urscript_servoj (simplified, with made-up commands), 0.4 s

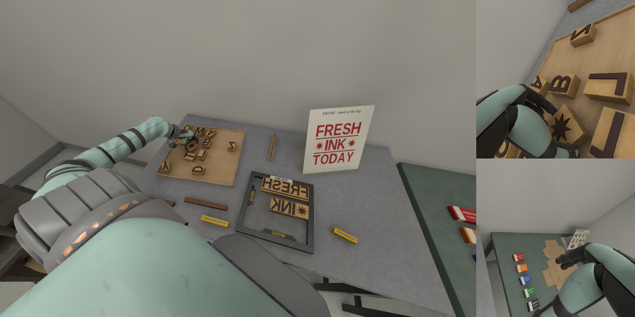R joints 154 78 -109 95 -128 131 -153, 398 -303 1460, 0 0 -100, 77 -64 0, 81, tips 13 -10 103, 18 89 104, 3 90 105. L joints -13 64 6 90 92 -54 -7, 366 547 907, 0 0 -100, -99 15 0, 29, tips 13 -10 105, 13 -67 106, 6 -36 59. Torso joints 349. Base. Head 35 50. Camera 72 46 1473, 50 37 -78, 58 -81 -2
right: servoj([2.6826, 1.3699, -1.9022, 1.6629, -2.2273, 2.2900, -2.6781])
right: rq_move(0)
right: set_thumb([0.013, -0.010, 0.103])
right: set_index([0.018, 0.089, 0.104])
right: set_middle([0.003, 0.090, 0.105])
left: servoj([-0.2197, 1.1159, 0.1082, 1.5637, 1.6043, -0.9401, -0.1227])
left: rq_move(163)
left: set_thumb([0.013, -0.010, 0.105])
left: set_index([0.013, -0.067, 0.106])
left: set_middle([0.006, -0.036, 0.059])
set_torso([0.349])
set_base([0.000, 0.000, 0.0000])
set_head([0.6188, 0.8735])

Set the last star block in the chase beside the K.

left: servoj([-0.2550, 1.1789, 0.1491, 1.6231, 1.6465, -0.9688, -0.0686])
left: rq_move(209)
left: set_thumb([0.014, -0.028, 0.102])
left: set_index([0.015, -0.049, 0.103])
left: set_middle([0.006, -0.036, 0.055])
set_base([0.000, 0.000, -0.0001])
set_head([0.6178, 0.8723])
